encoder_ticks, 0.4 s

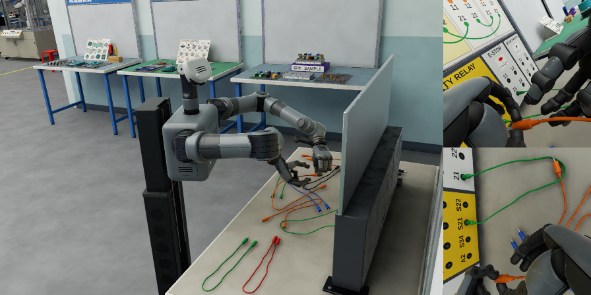R joints 94 41 -89 120 -135 80 71, 503 34 157, 90 39 -17, 1 -42 -91, 36, tips 17 20 123, 26 73 125, 6 73 125, -13 40 67. L joints 63 67 -64 109 119 -35 -33, 558 42 139, 0 -37 -93, -32 88 -35, 0, tips 18 -33 108, 25 -56 108, 6 -45 64, -14 -43 56. Torso joints 660. Base. Camera 492 -1497 921, -20 90 -39, 98 19 -6
3115,2512,1037,3409,507,2958,2861,36,17,20,123,26,73,125,6,73,125,-13,40,67,2763,2807,1317,3289,3398,1655,1673,0,18,-33,108,25,-56,108,6,-45,64,-14,-43,56,660,0,0,2048

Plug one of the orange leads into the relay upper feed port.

3100,2473,1022,3350,455,2952,2871,26,17,25,123,26,67,125,6,68,125,-13,40,67,2763,2808,1317,3290,3397,1656,1673,0,20,-42,104,24,-47,102,6,-45,64,-13,-42,57,660,0,0,2048
